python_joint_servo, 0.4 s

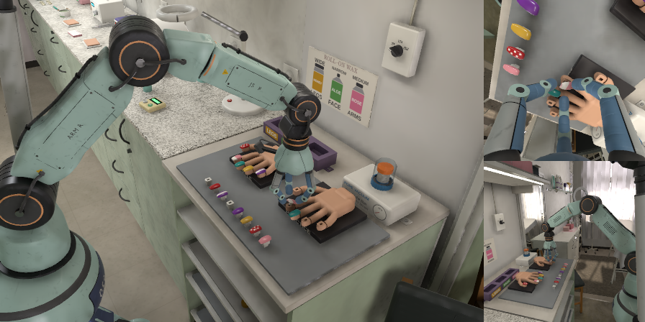R joints -4 30 82 -2 60 -17, 542 34 967, -2 -2 -100, 93 37 -3, 28, tips 0 -22 147, 19 11 146, -19 11 146. Torso joints 255. Base. Camera 287 -707 1619, 15 80 -58, 98 -18 -1
arm.servo_j([-0.070, 0.525, 1.439, -0.033, 1.045, -0.295])
arm.gripper.move(0.028)
arm.move_thumb(0.000, -0.022, 0.147)
arm.move_index(0.019, 0.011, 0.146)
arm.move_middle(-0.019, 0.011, 0.146)
torso.move(0.255)
base.move(0.000, 0.000, 0.000)

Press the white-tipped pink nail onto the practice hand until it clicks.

arm.servo_j([-0.050, 0.450, 1.570, 0.023, 0.882, -0.349])
arm.move_thumb(0.000, -0.023, 0.147)
arm.move_middle(-0.020, 0.011, 0.146)
